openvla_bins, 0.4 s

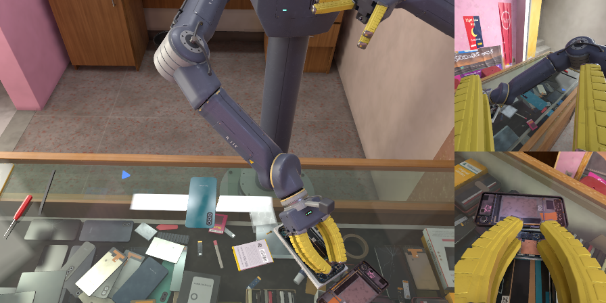R 232 255 799, 47 88 -12, -84 40 -37, 21. L 242 -283 785, -76 52 -39, -64 -68 36, 110. Camera 798, 0 -68 -74

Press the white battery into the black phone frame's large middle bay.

117 108 108 129 148 149 108 128 128 128 128 128 128 255
